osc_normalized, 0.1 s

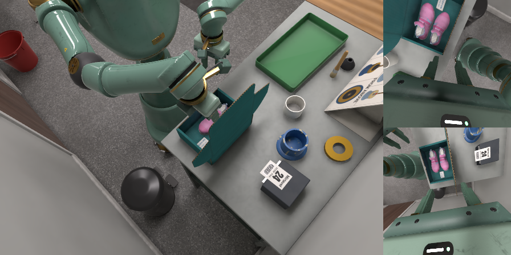R 582 -131 405, -3 18 -98, 100 9 -1, 65. L 402 43 223, 10 -19 -98, -97 -25 -5, 40. Base. Camera 860 -309 1053, -37 17 -91, 65 75 -13

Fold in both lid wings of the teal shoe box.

[0.029, -0.078, -0.098, 0.000, 0.000, 0.000, 0.27, 0.099, 0.074, 0.070, -0.040, 0.003, -0.020, 0.26, 0.000, 0.000, 0.000]
